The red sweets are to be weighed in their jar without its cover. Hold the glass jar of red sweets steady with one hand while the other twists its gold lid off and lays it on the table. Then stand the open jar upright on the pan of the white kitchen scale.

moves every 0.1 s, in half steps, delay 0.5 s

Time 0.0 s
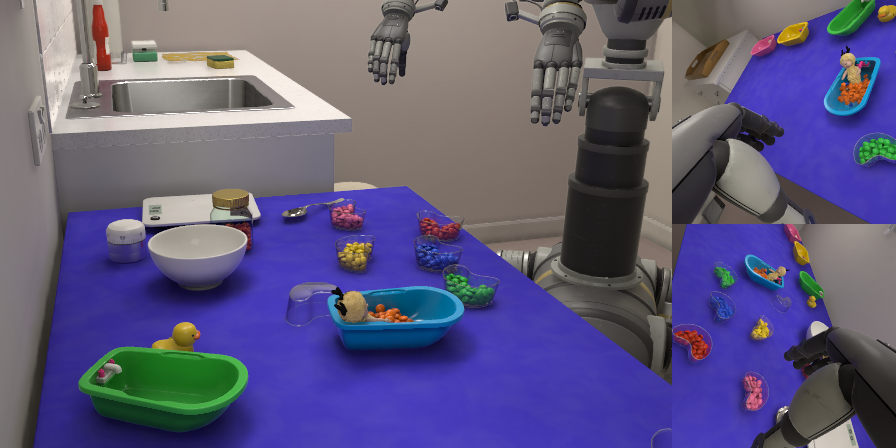C519 R527549613500600500468500405081t513490603i518589604m503590605r489590602l476588586e541448689 L572547517500600500532500595081t513510603i518411604m503411605r489410602l476412586e660502532

hold
R500506500 L500510500e499498496
R499524498502500499500e500524497 L499528498502500499500e497500487
R496548495506500498500e491538481 L500546497e495510476
R495568491512500495500e480544462 L499556498503500500500e493520471
R496576490514500495500e472546453 L500554497e494524468
R498566491513500497500e479536452 L500542500e492522470
R499552496510500496500e491524453 L500526503e491518468
R499534498507500496500e504510462 L501508502497500500500e492508470
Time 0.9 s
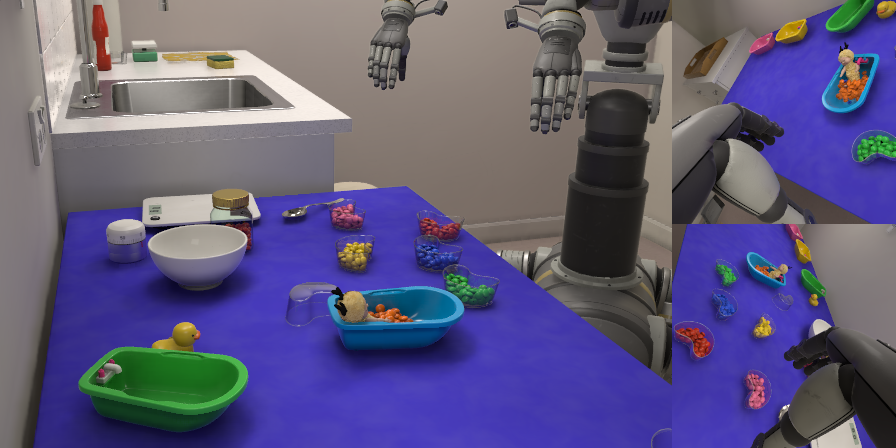C519 R527554613501600502468502405081t513490603i518589604m503590605r489590602l476588586e540453687 L572553517501600501533499595081t513510603i518411604m503411605r489410602l476412586e659503529

Re506502482 L501496502e497494484
Le499490498
L500496503498500501500
hold
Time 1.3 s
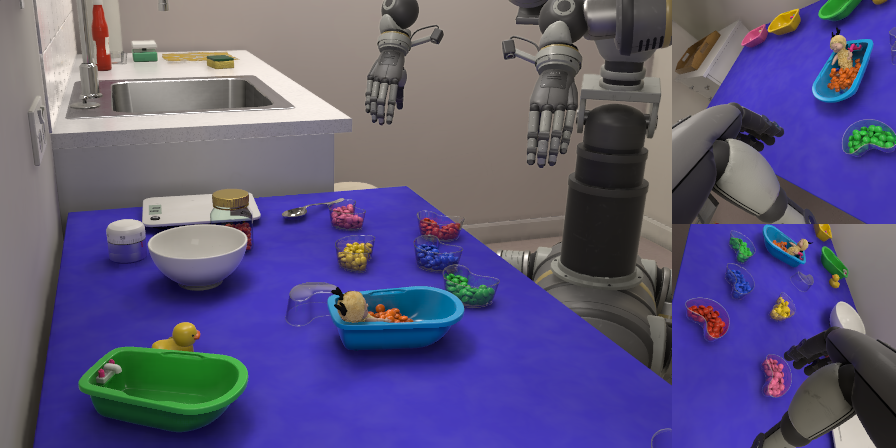C519 R527569612504599512468512406081t513490603i518589604m503590605r489590602l476588586e535461677 L572563517500600502533499595081t513510603i518411604m503411605r489410602l476412586e658508523

hold
R485502492495504497500
R468500488489510494500
R456502483485514489500
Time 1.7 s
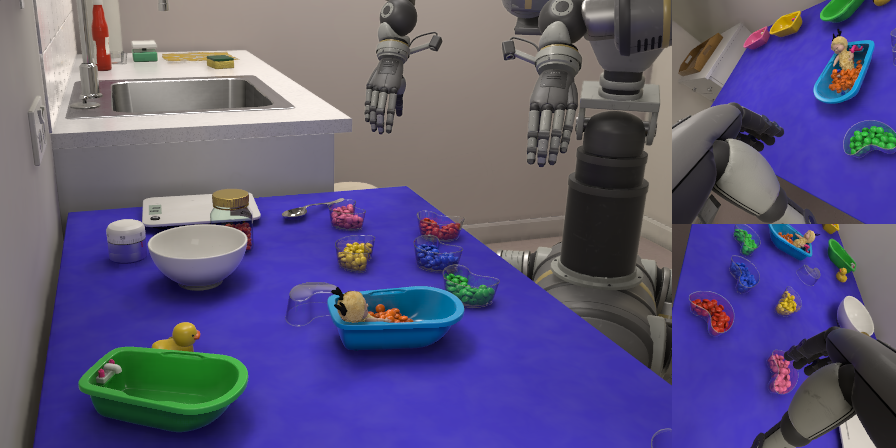C519 R527570612505599513468514406081t513490603i518589604m503590605r489590602l476588586e536461675 L572561517500600500533501595081t513510603i518411604m503411605r489410602l476412586e658507521

R446506478483516486500
R441506475478518484500 L500502500
R435506474477522483500
R434508476477522483500
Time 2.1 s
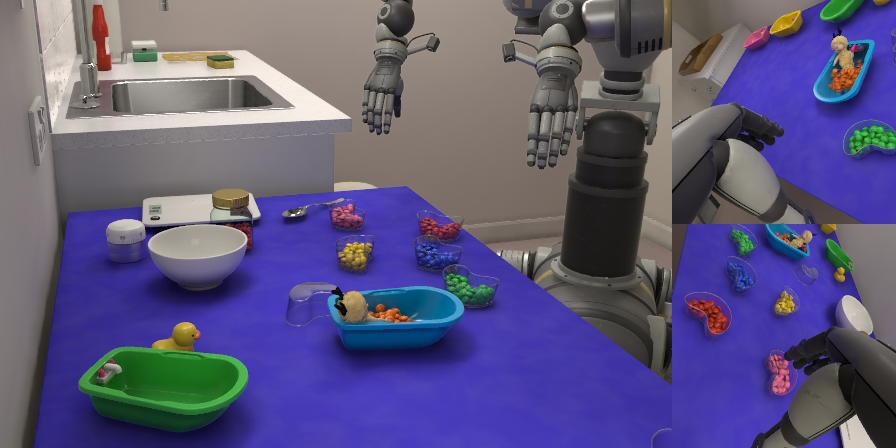C519 R523570610508599509465511407081t513490603i518589604m503590605r489590602l476588586e535462675 L572562517500600500532500595081t513510603i518411604m503411605r489410602l476412586e658507521

R434510473477522483500
R434512473477522483500
R434512473477522483500
R434514473477522483500
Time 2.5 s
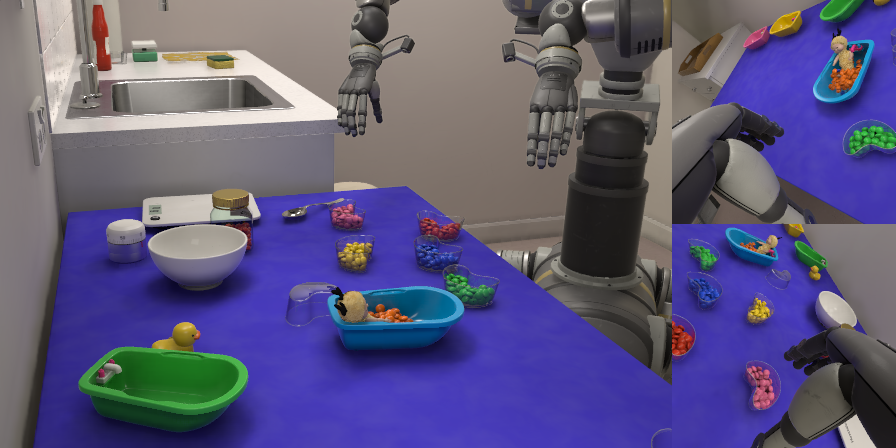C519 R511571605520598492454502411081t513490603i518589604m503590605r489590602l476588586e530466672 L572562517500600500532500595081t513510603i518411604m503411605r489410602l476412586e658507521

R435514471477522483500
R435516471477522483500
R435516471477520483500
R435518471477522483500
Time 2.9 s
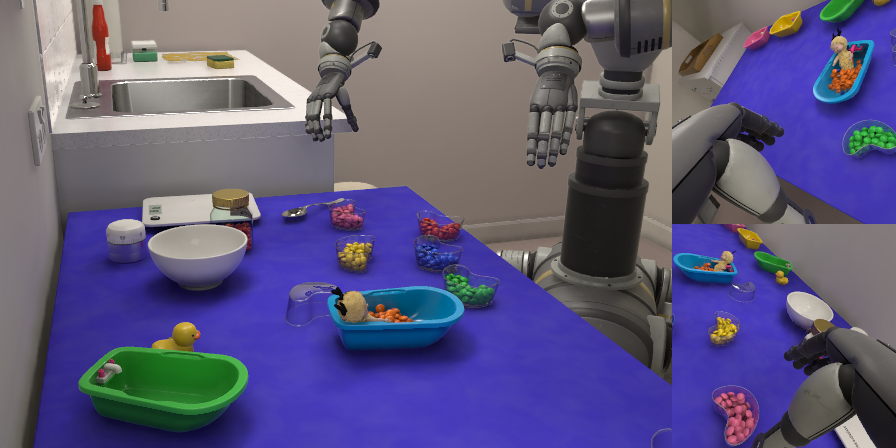C519 R497573598529591472440495420081t513490603i518589604m503590605r489590602l476588586e524474669 L572562517500600500532500595081t513510603i518411604m503411605r489410602l476412586e658507521

R437520473477522483500
R438520472477522483500
R438520472477522483500
R438522472477522483500
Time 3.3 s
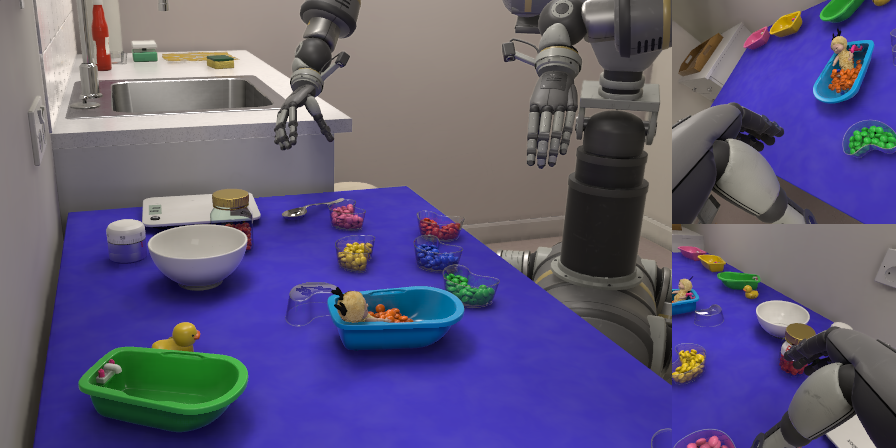C519 R484576591535581452427491432081t513490603i518589604m503590605r489590602l476588586e518485665 L572562517500600500532500595081t513510603i518411604m503411605r489410602l476412586e658507521

R438522472477522483500
R440522470477522483500
R444522472478522484500
R449522475480520486500
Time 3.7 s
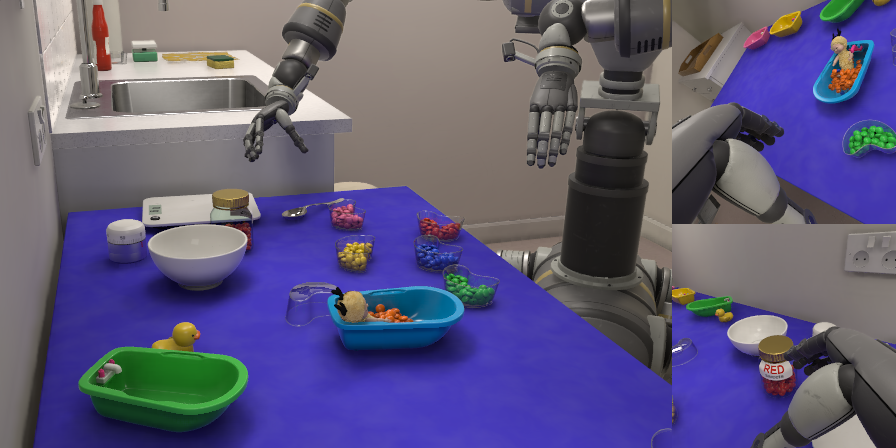C519 R470580585536566434416492446081t513490603i518589604m503590605r489590602l476588586e513498660 L572562517500600500532500595081t513510603i518411604m503411605r489410602l476412586e658507521

R458518479484516488500
R466516482486512491500
R473512487491510492500
R485508492493506495500
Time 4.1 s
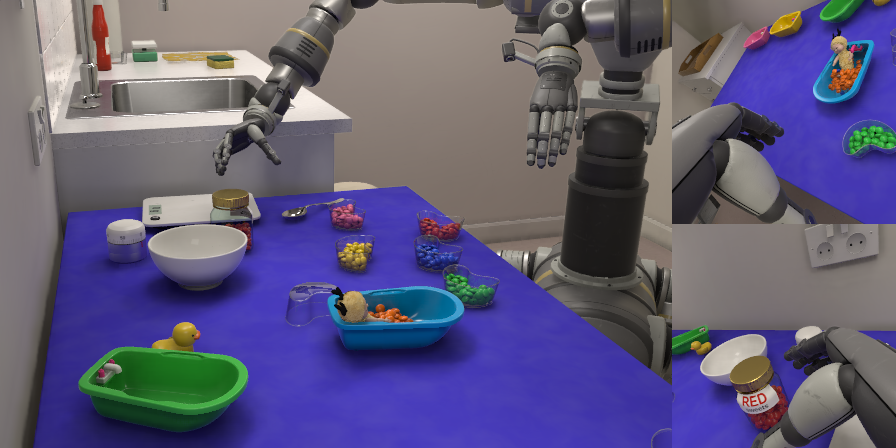C519 R457584578532549419408495461081t513490603i518589604m503590605r489590602l476588586e511512654 L572562517500600500532500595081t513510603i518411604m503411605r489410602l476412586e658507521

hold
R498500501500502500500
hold
hold
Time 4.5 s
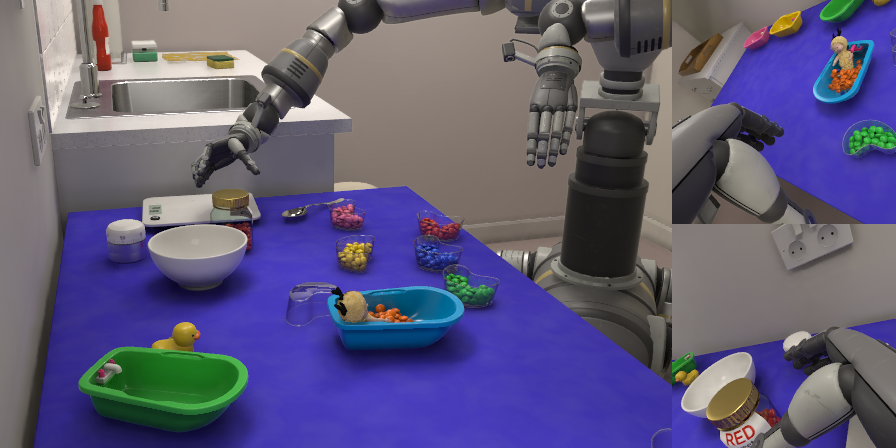C519 R449587574527538411404499471081t513490603i518589604m503590605r489590602l476588586e511523649 L572562517500600500532500595081t513510603i518411604m503411605r489410602l476412586e658507521

R502512490
R506524482
R508532472
R506536468
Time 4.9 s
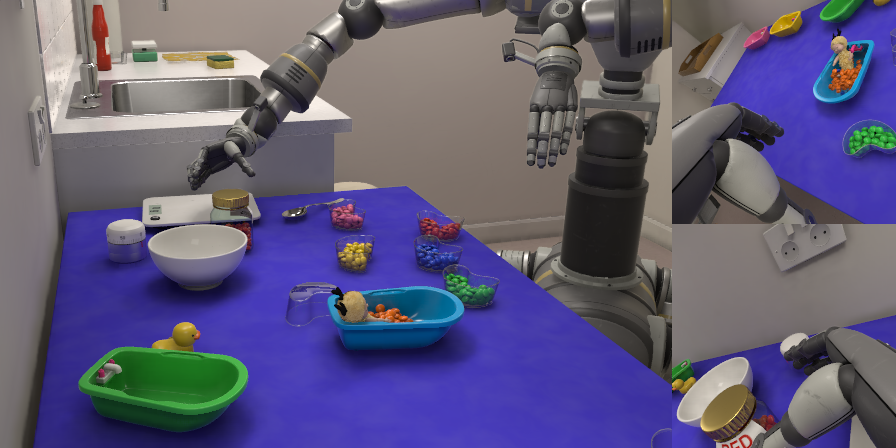C519 R449587573526537411404500472081t513490603i518589604m503590605r489590602l476588586e511523648 L572562517500600500532500595081t513510603i518411604m503411605r489410602l476412586e658507521

R511540458
R513544451
R512540450
R513532451
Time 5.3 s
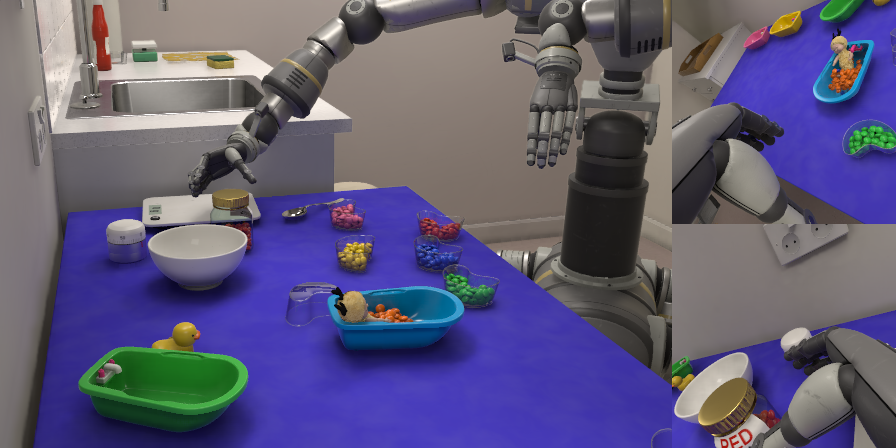C519 R449592570526537411404500472081t513490603i518589604m503590605r489590602l476588586e512528646 L572562517500600500532500595081t513510603i518411604m503411605r489410602l476412586e658507521

R511524458
R511518464
R509514474
R504508480
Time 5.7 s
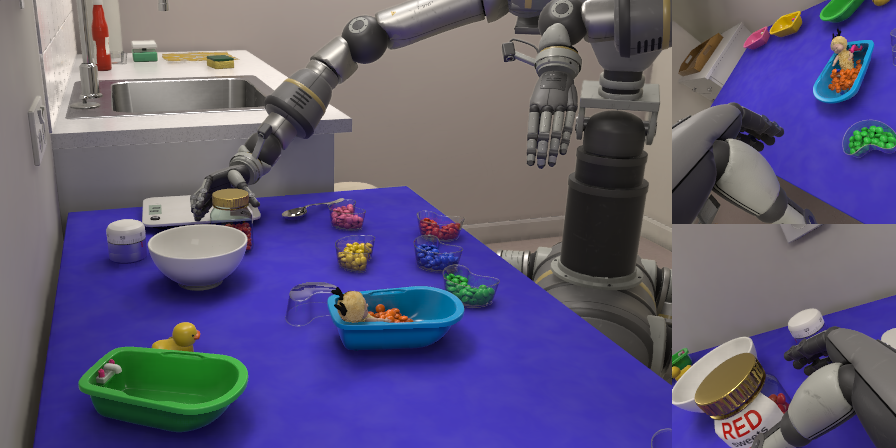C519 R452600560526537411404500472081t513490603i518589604m503590605r489590602l476588586e514537638 L572562517500600500532500595081t513510603i518411604m503411605r489410602l476412586e658507521

R502502490
R502500496
hold
Rt500502501m500498500r500498500l500499501
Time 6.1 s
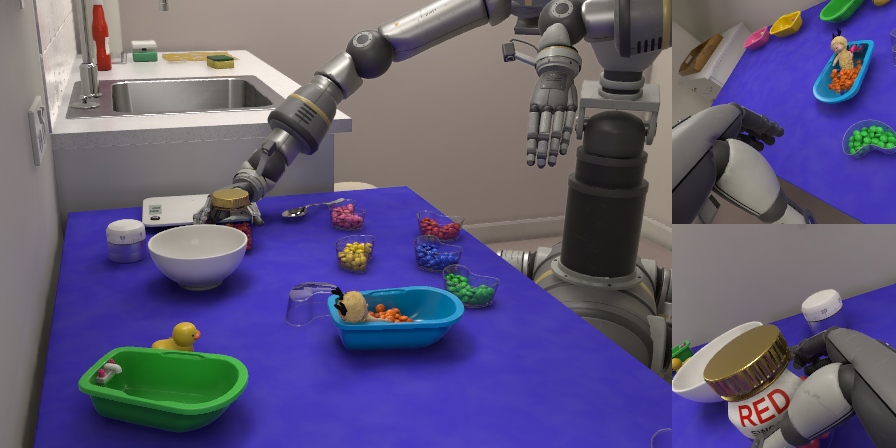C519 R454605553526537411404500472081t513490603i518589604m503590605r489590602l476588586e515542632 L572562517500600500532500595081t513510603i518411604m503411605r489410602l476412586e658507521

Rt500505501m500495500r500495500l500497502
hold
Rt500504501m500495500r500495500l500497502
Rt500505500m500495500r500495500l500497502
Rt500506500m500495500r500495500l500496502
Rm500495500r500495500l500496502
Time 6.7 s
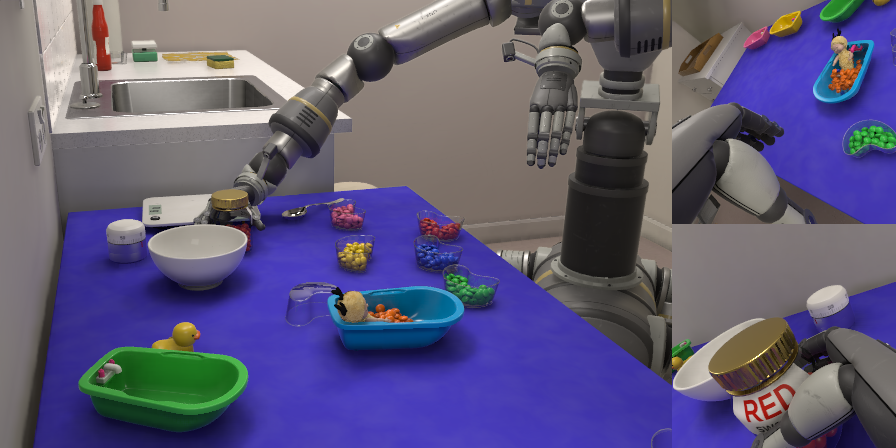C519 R455605551526537411404500472081t513490604i518589604m503589605r489589602l476587586e516542631 L572562517500600500532500595081t513510603i518411604m503411605r489410602l476412586e658507521

Rt499500500m500495500r500495500l500496502
Rm500495500r500495500l501496502
Rt500499500m500495500r500501500l501496502
Rm500495500r500501500l500496501
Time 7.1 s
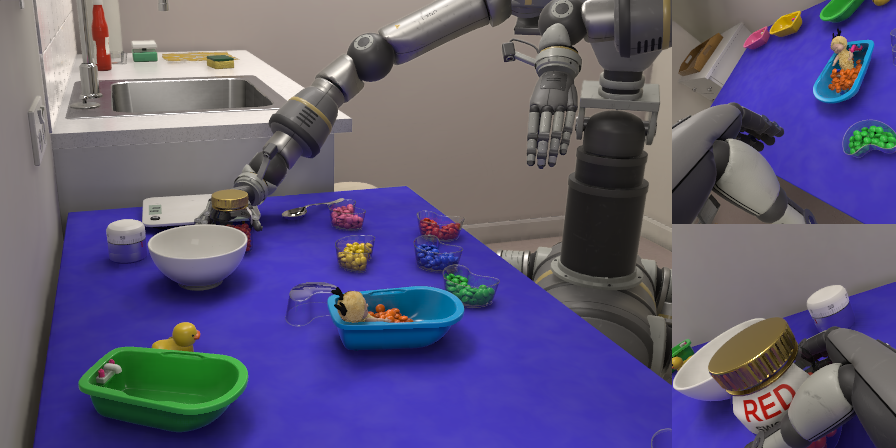C519 R455605551526537411404500472077t513496605i518589604m503582605r490582602l476583588e516542631 L572562517500600500532500595081t513510603i518411604m503411605r489410602l476412586e658507521

Rt500514501i500494502m500498500r500499500l500502499
Rt501528500i500487503m500495499r500497500
Rt502539497i499482504m500492499r500495500
Rt501534497m500490499r500494500l499502499
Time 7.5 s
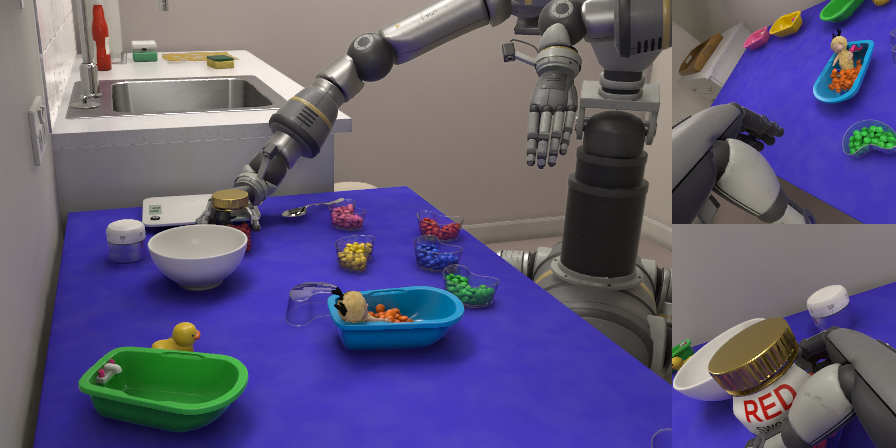C519 R455605551526537411404500472074t512496604i518589604m503577605r490578602l477578591e516542631 L572562517500600500532500595081t513510603i518411604m503411605r489410602l476412586e658507521

Rt501535495i500486502m500486498l499497501
Rl500499500
Rr500493500l500501500
Ri500489502m500487499l500502499
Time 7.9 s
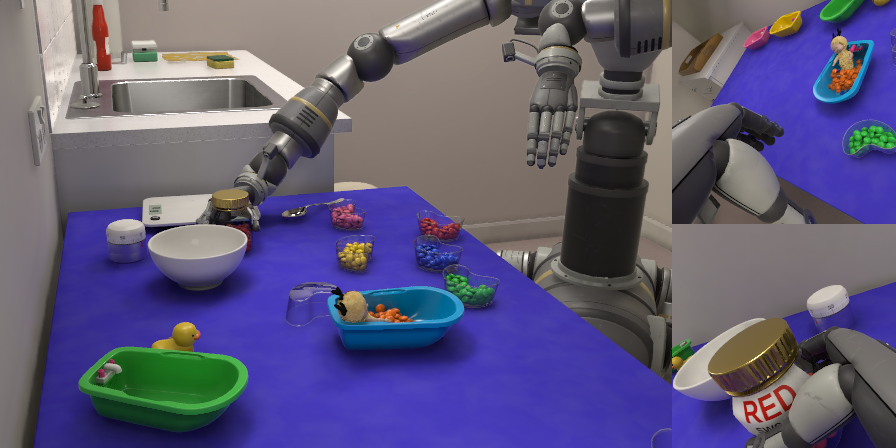C519 R455605551526537411404500472067t513501605i518584606m503577605r490579602l477576591e516542631 L572562517500600500532500595081t513510603i518411604m503411605r489410602l476412586e658507521

R500498500
R500488500 L501500502500502500500
R503474500 L503500503500504500500
R510454499e481454533 L505498503500506500500
R520444499t499535495i501487502 L507498505500506500500
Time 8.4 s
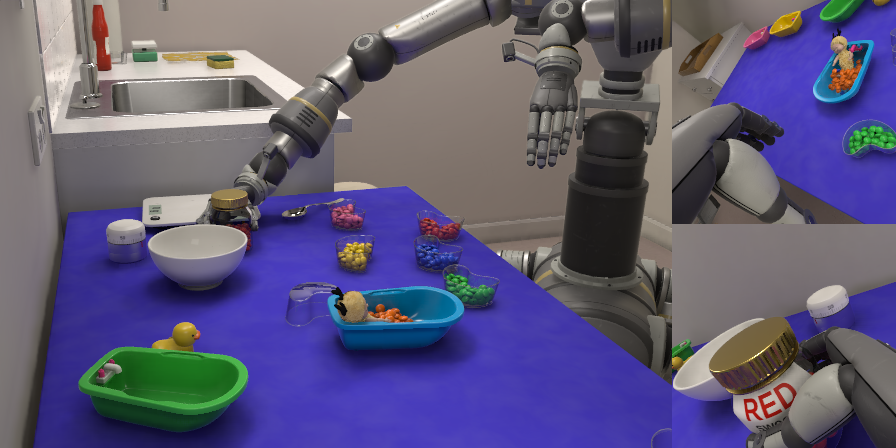C519 R455605551526537411404500472065t514502604i517581606m503576605r489578602l477576591e516543631 L572562517500600500532500595081t513510603i518411604m503411605r489410602l476412586e658507521

R539440496500502500500 L507500505500508500500
R559444491500504500500 L508502506500510500500
R575454488500504500500 L508500506500510500500
R585466487500504500500 L508500506500508500500
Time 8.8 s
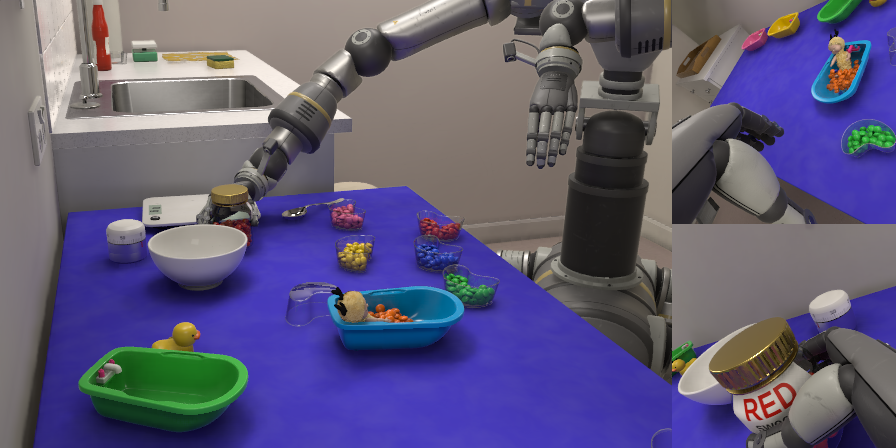C519 R456600551526537411404500472065t513501604i517583606m503576605r489577602l477575592e514537635 L573562517500600500535500594081t513510603i518411604m503411605r489410602l476412586e659507520

R593478485500506500500i500489502r501493500l500498501 L508500506500510500500
R600488484500508500500 L508500506500512500500
R606496485500510500500 L511500509500514500500
R606500485500510500500 L511500509500514500500
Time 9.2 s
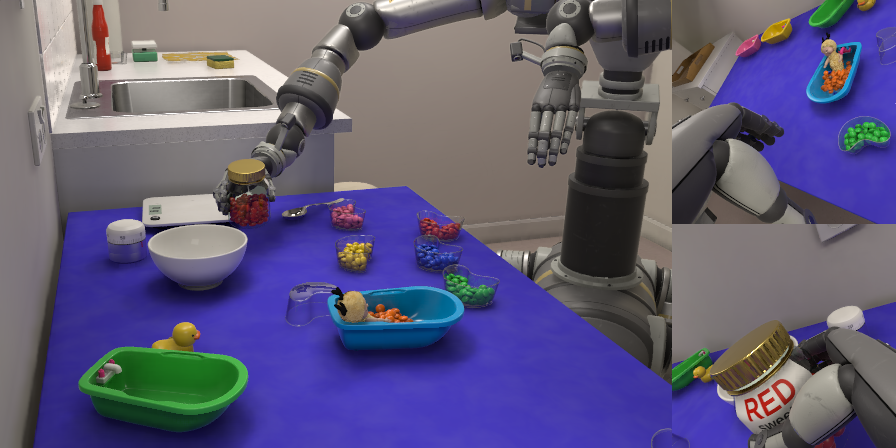C519 R467589549523537410403500475063t512503604i517581606m503575606r489577602l477577591e511526646 L574562518500600500541500591081t513510603i518411604m503411605r489410602l476412586e661507520

R607504483500510500500 L512500511500514500500
R608504481500508500500 L512500511500516500500
R608502481500508500500 L514500509500516500500
R606502479500508500500 L514500509500516500500
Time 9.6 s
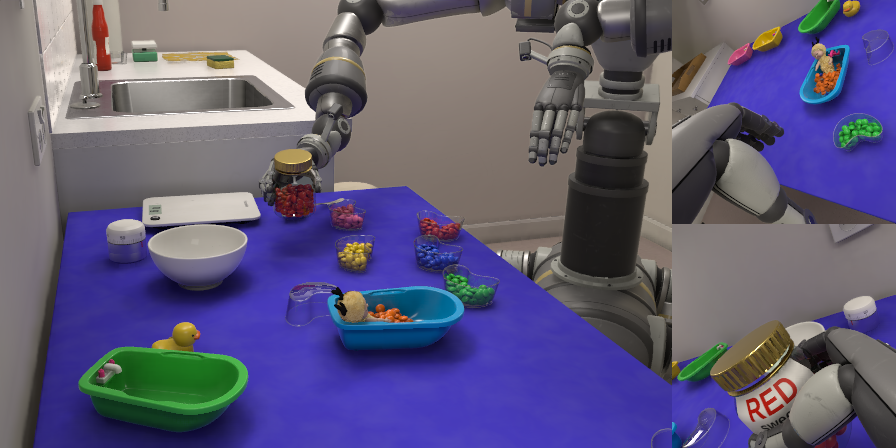C519 R488586546518536409402500481064t512502604i517583606m503575606r489577602l477576591e511522650 L576562520500600500549500587081t513510603i518411604m503411605r489410602l476412586e664507519

R606502479500508500500 L512500511500516500500
R607500476500508500500 L512500511500516500500
R607500476500510500500 L512502511502516499500
R605502475500510500500 L511500509502514499500
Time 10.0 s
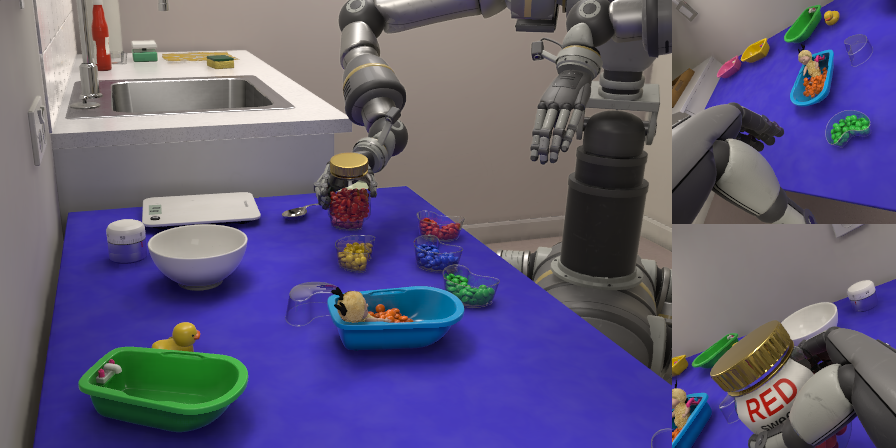C519 R510586542511536408401500488064t512502604i517583606m503575606r489577602l477576591e512528648 L579562522500600500558500581081t513510603i518411604m503411605r489410602l476412586e668506518

R605502475500508500500 L511500509500514500500
R605502475500508500500 L509500508500512500500
R605500475500510500500e562582441 L509500508500512500500
R605502475500510500500e570576437 L508500506500510500500
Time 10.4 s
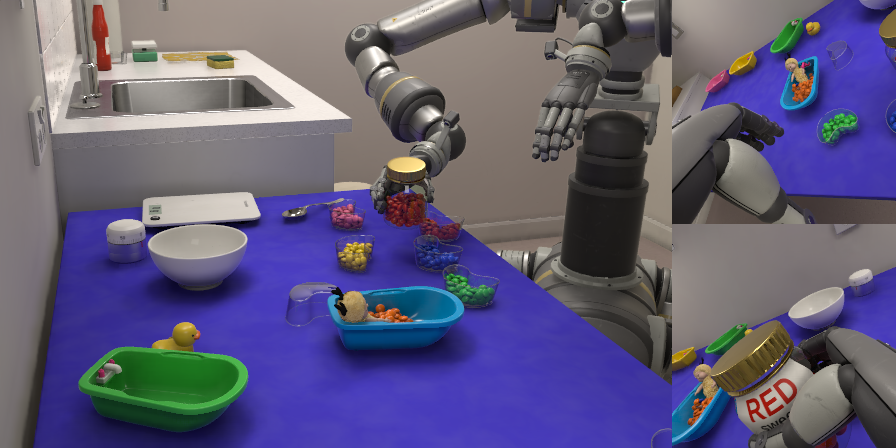C519 R533587538505537407400500495064t512502604i517583606m503575606r489576602l477576591e517543641 L581562524500600500568500574081t513510603i518411604m503411605r489410602l476412586e673506517

R601502476500508500500e574566438 L507500505500508500500
R594502477500508500500e573556444 L505500506500508500500
R581500480500506500500e570546452 L505500506500508500500
R569500482500506500500i500489502m501489498l499499500e571544472 L505500503500506500500
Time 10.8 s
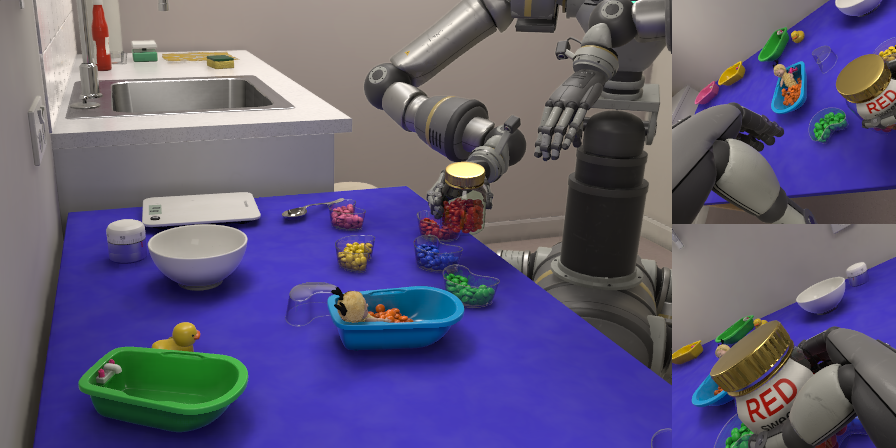C519 R555587532498537407400500502064t512502604i517583606m503575606r489576602l477576591e528562630 L583562526500600500574500567081t513510603i518411604m503411605r489410602l476412586e676506517

R552500487e565538486 L504500505500506500500
R540500491500502500500e553528494 L504500505
R524500495500502500500e533518498 L501500502500502500500
L500500500
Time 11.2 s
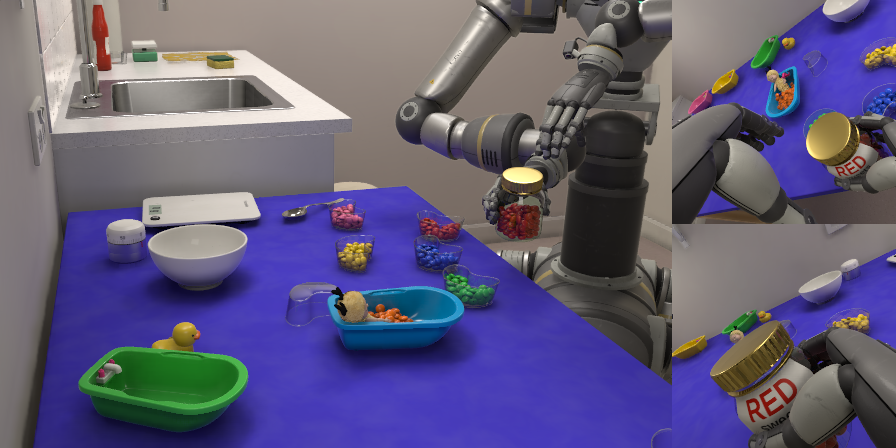C519 R575588527493537407400500508064t512502604i517582606m503575606r489576602l477576591e544574618 L585562527500600500578500562081t513510603i518411604m503411605r489410602l476412586e678506517

R503500500
hold
hold
R500500500497500500500 L500504500t500497501i500503501m500504500r500504500l500503501
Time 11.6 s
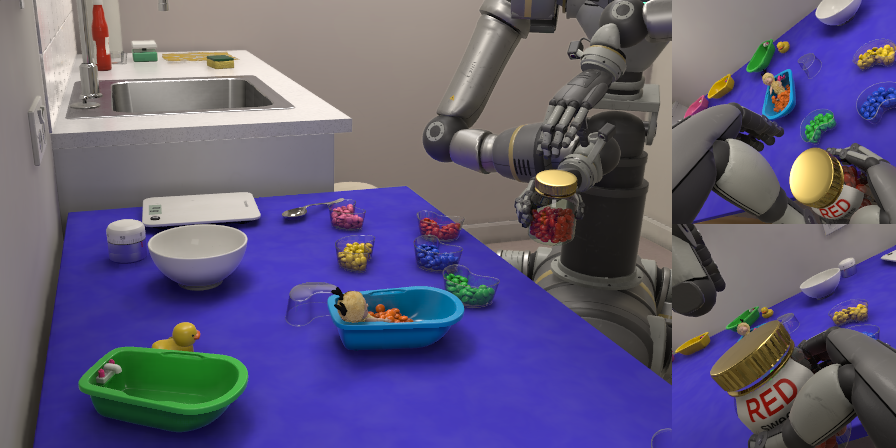C519 R584588525490537408401499510064t512502604i517582606m503575606r489576602l477576591e555581616 L585562528500600500580500560081t513510603i518411604m503411605r489410602l476412586e679506517

R498500501496500501500 L500512500t500496501i500505501m500505500r500505500l500503502
R498500501493500504500 L500520497t500495501m500505500r500505500
R501500502488500505500 L499524496t500495501i500503501m500502500r500503500l500502501
R501500502488500505500 L499528496t500488502i500506501m500504500
R500500500488500505500 L499530498t500499500i500501500m500501500
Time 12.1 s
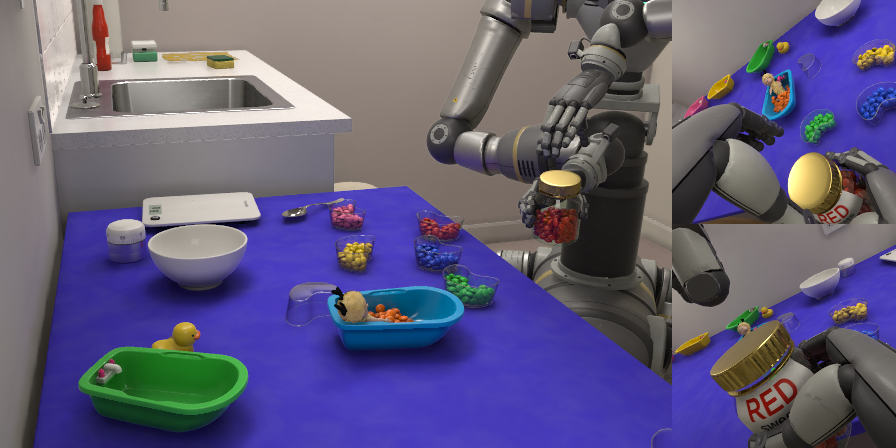C519 R585588525490537408401500511064t512502604i517582606m503575606r489576602l477576591e556581616 L585562528500600500580500560081t513510603i518411604m503411605r489410602l476412586e679506517

R500500500490500504500i500490502r500494501l500499500 L499530498t500502499
R500500500494500502500 L499526498l500501501
R500500500496500501500 L500522500
L500520500502500499500t500501500
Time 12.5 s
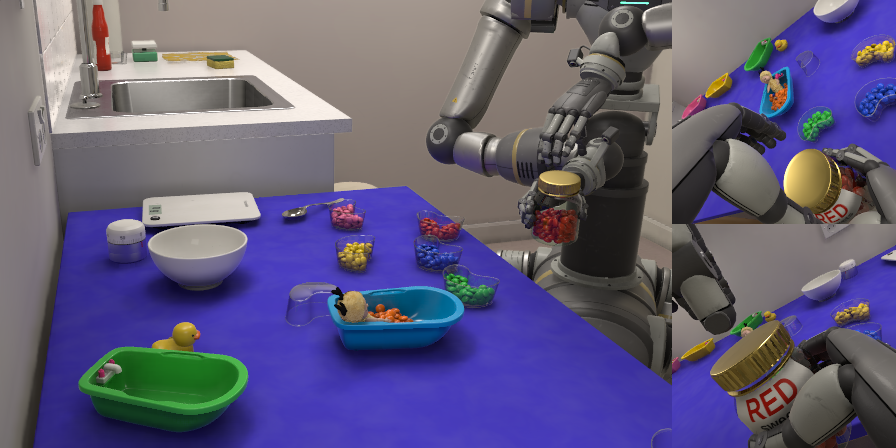C519 R584588525489530405401498511064t512502604i517582606m503575606r489576602l477576591e556581617 L585567527500600500580500560076t513505605i518416606m503416605r490416602l477416588e679509517

Rr501496500 L502516499l500499500
L500512500
L500508500
hold
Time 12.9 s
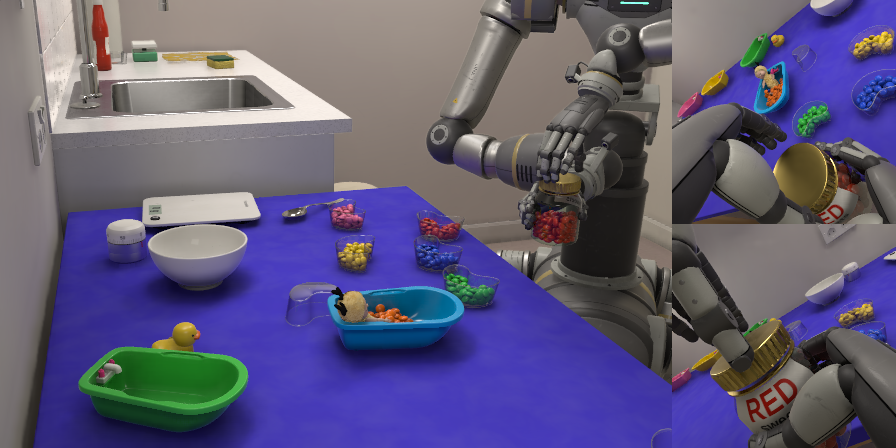C519 R584588525488524404401496511065t512502604i517583606m503575606r489576603l477576591e556581617 L585573527500600500580500560075t513504604i518417606m503417605r490416602l477417588e678513517

hold
Lt500498500i500501500m500502500r500502500l500502501
Lt500495500i500504500m500505500r500505500l500505502
Lt500495500i500504500r500505500
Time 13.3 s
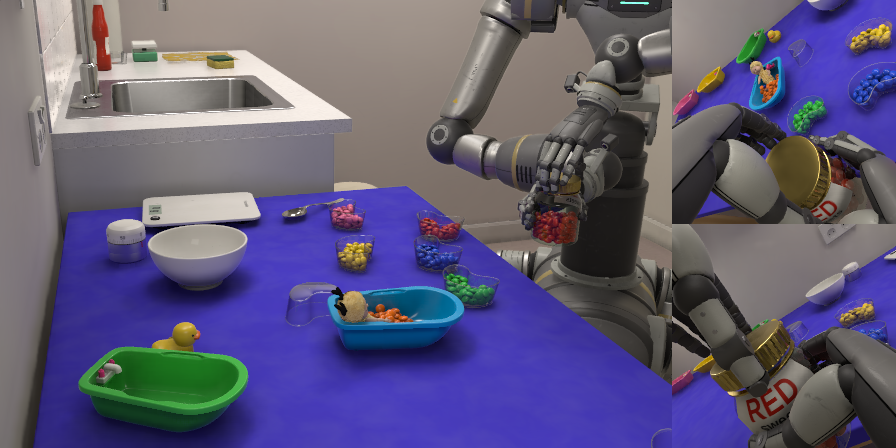C519 R584588525488523403401496511065t512502604i517583606m503575606r489576603l477576591e556581617 L585576527501600500580499560075t513505604i518417606m503417605r490416602l477417589e678514517

Lt500495500i500504500m500505500r500505500
Lt500495500i500504500m500505500r500505500l500503501
Lt500495500i500504500m500505500r500505500l500506501
Ri500490502r500495500 Lt500495500i500504500m500505500r500505500l500508501
Lt500495500i500504500m500505500r500505500
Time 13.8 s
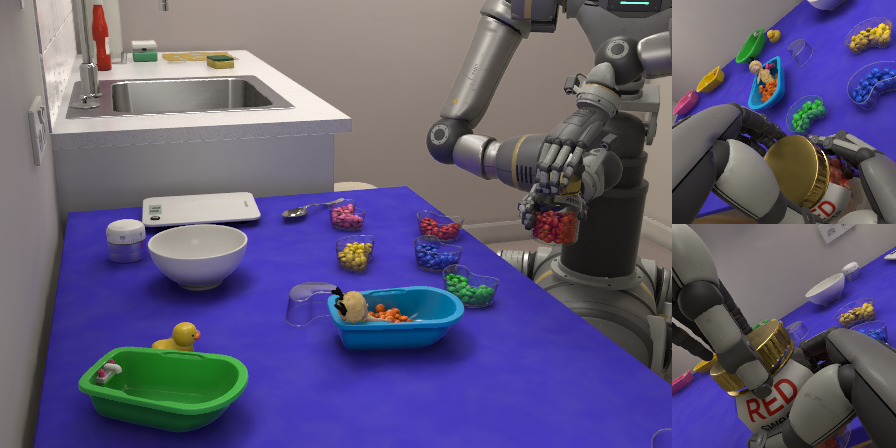C519 R584588525488523403401496511065t512502604i517583606m503575606r489577603l477576591e556581617 L585576527501600500580499560068t513501605i518420606m503421605r490420602l477422590e678514517

Lt499500500i500504500m500505500r500505500l500505500
Lt500492500i500503500m500502500l500499500
Lt501479498i500509500m500504499
Lt502466494i499515499m500507499
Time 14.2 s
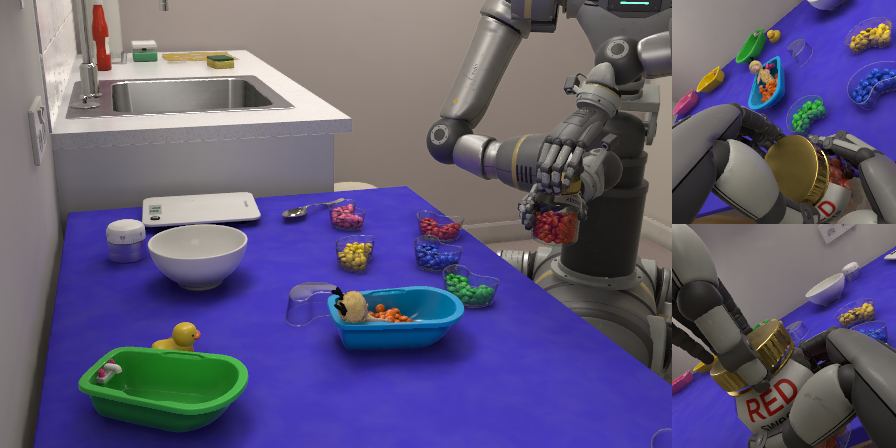C519 R584588525488523403401496511065t512502604i517583606m503575606r489576603l477576591e556581617 L585576527501600500580499560058t513496604i518425606m503426605r490426602l477428592e678514517

Lt503466493i499517499m500509498
Lt503466492i499520498m500512498r500501500l500501500
R501498502 Lr500502500l500502500
hold
Lr500502500
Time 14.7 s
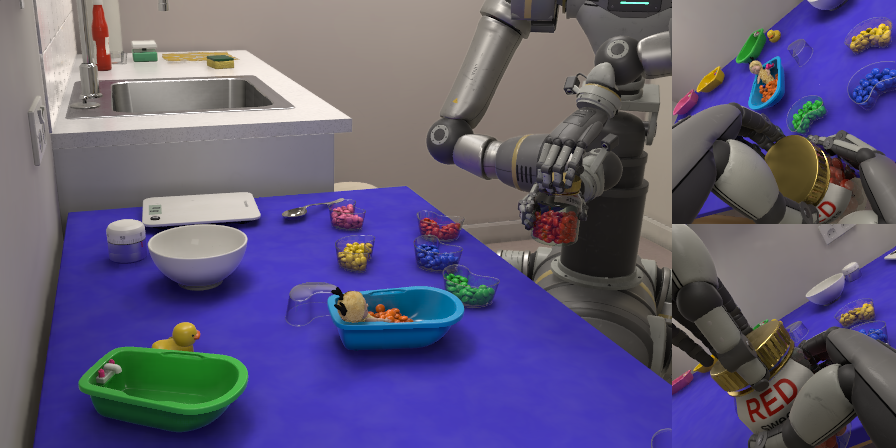C519 R584588525488523403401496511064t512502604i517583606m503575606r489576603l477576591e556581617 L585576527501600500580499560055t512494604i518426605m503427605r490430602l477429592e678514517

L500500500500496500500
L500500500498484501500
Ri500491502l500498501 L498500501498466501500
L498500501500446500500
L497500500500430500500
L496500501500412500500
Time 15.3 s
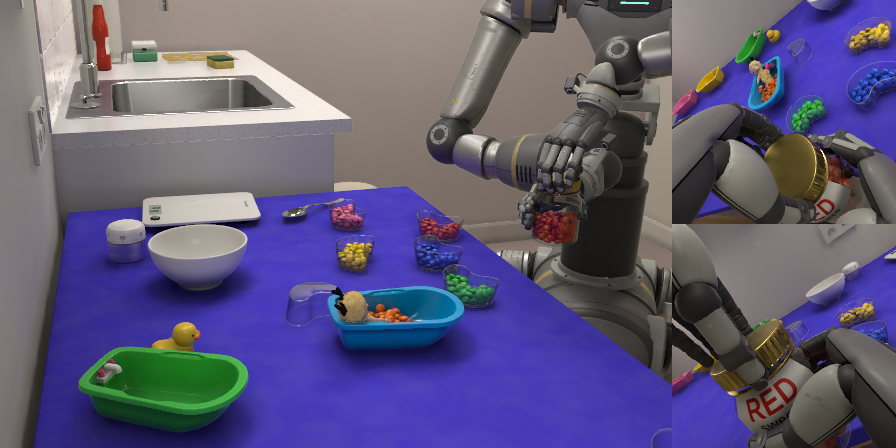C519 R584588525489523403401496511064t512502604i517583606m503575606r489576603l477576591e556581617 L585576527501600501580499560053t512492605i518426605m503427605r490433602l477431592e678514517

L496498501500396500500
L496498501499390498500e410510528
L497500500499390498500e407474528
L496498498497390500500e416478531
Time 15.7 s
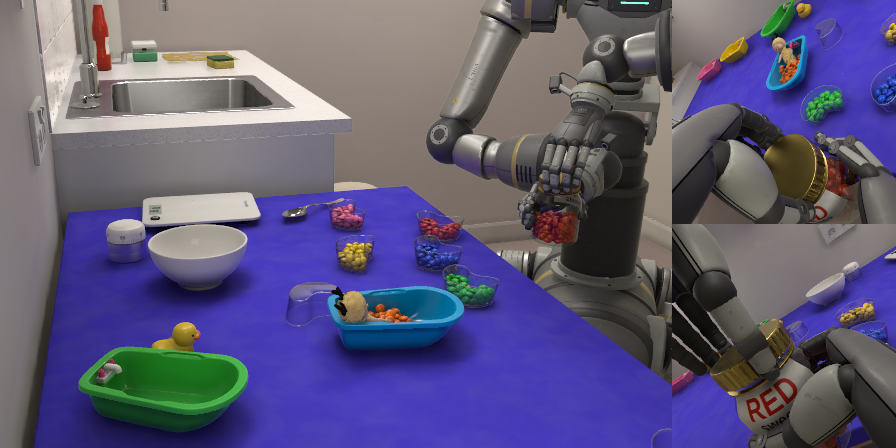C519 R584588525489523403401496511065t512502604i517585606m503575605r489577603l477576591e556581617 L585576527501600501553499585053t512492604i518426605m503427605r490433602l477431592e671518518

L496498498497390500500t505467492m501513498r500505499
L497500497500390500500e441508533
L497500497500390500500e446484529
L497498497499390498500r500501500e451476526
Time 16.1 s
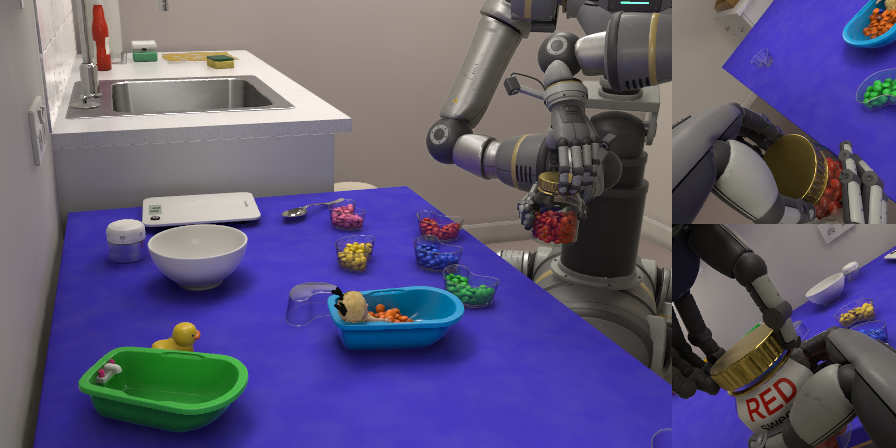C519 R584588525489523403401496511065t512502604i517585605m503575605r489577603l477576591e556581617 L584576527500600502479498598053t512492604i517426605m503427605r490433602l477431592e653519523

L497498497499390498500e463486522
L499498496500390500500e478498514
L500498494498390501500
L500498494498390501500
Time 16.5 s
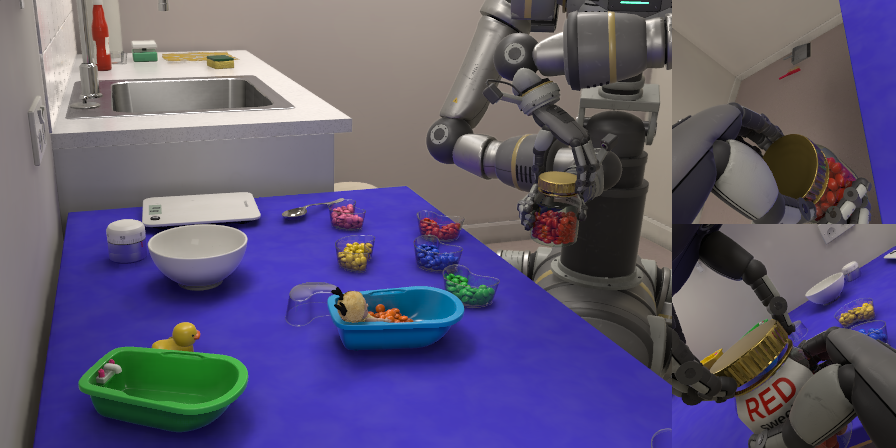C519 R584588525488524404401496511065t512502604i517585605m503575605r489577602l477576591e556581617 L584576527499600501415499552053t513492604i517426605m503427605r489435602l477431592e640518529

L500500494498388501500e524512487
L503500495498388501500
L503498495500390503500
L503500495500390503500
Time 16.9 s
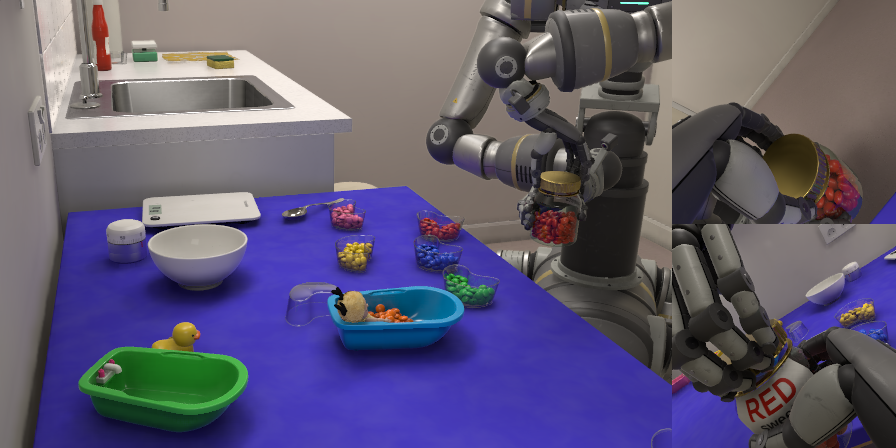C519 R584588525488524404401496511065t511502604i517585606m503575605r489577602l477577591e556581617 L584576527500600500403500475053t513492605i517425605m503427605r489434602l477431592e635518533

L503500495500388500500
Rt503535495i500490502l500497501 L503498497500388500500t501468492i500522498
L503498497498392501500
L503498497498400501500
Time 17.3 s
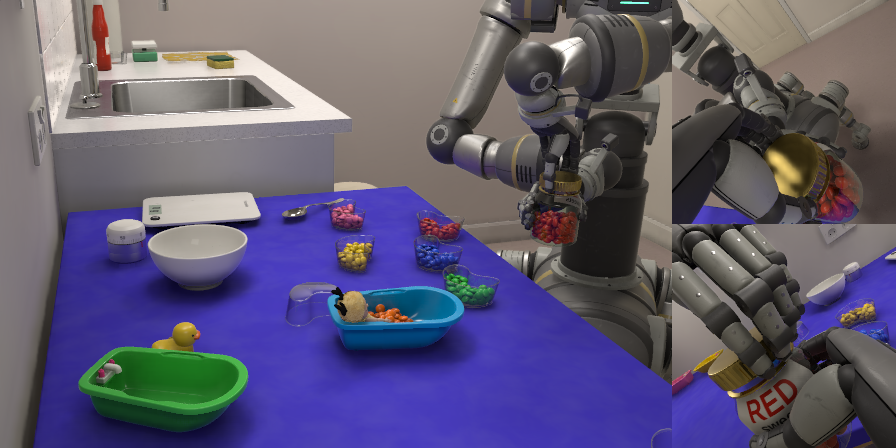C519 R584588525489523403401496511065t511502604i517585606m503575605r489577602l477577591e556581617 L584576526500600500451500413053t514491605i517425605m503427605r489434602l477431592e643521528

L504500499500410500500
L504500499500428500500
L503498500498446501500
Rt500534496l500498501 L502494499498462501500
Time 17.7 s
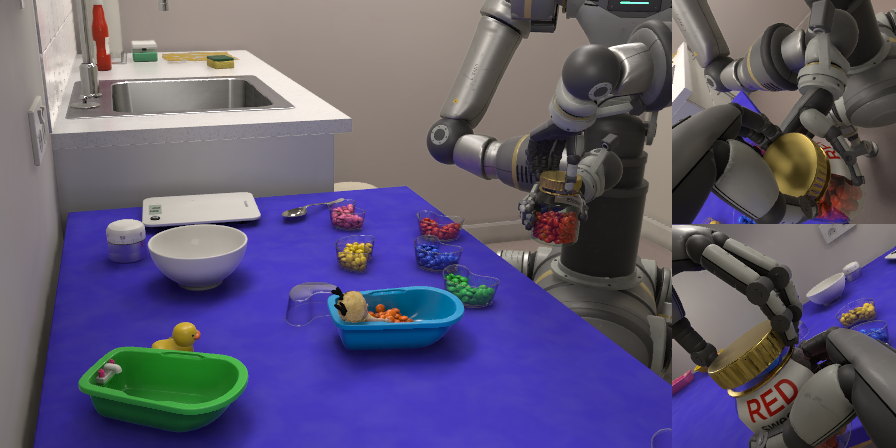C519 R585588525489523403401496511064t513502604i517583606m503575605r489577602l477576591e556581617 L584575526501600499528499404053t514491604i518425605m503427605r489434602l477431592e662524521

L502490499501474502500t500468492m501513498
L502492499501486502500
Rt502537493i500482501m501487498r501496500
hold
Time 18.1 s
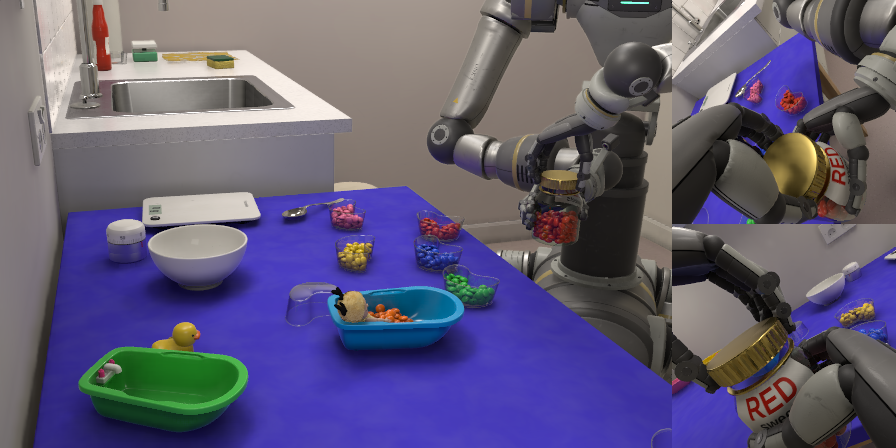C519 R585588525489523403401496511064t513503604i517583606m503575605r489577602l477576591e556581617 L585575526501600499574499432053t514491604i518425605m503427605r489434602l477431592e676524518

hold
hold
Rt502537493i500485501m500486498
hold
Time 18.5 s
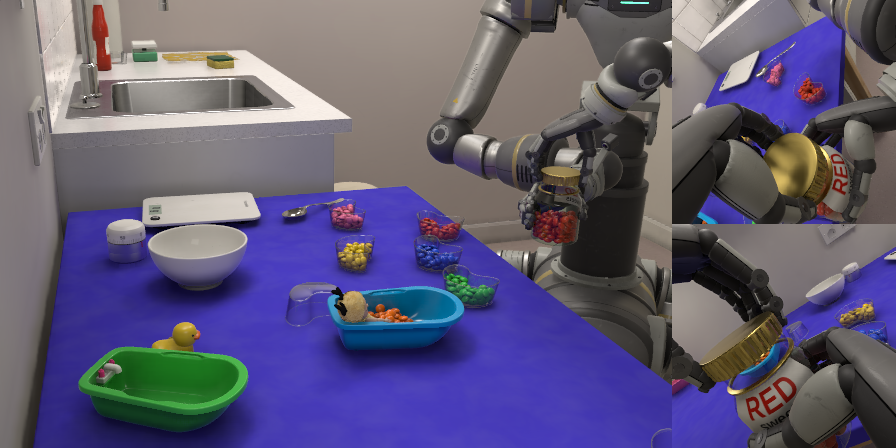C519 R584588525488524403401496511063t513503604i517582606m503575605r489577602l477576591e556581617 L585574526500600500581500442053t513491604i518425605m503427605r489434602l477431592e679522518

hold
hold
hold
hold
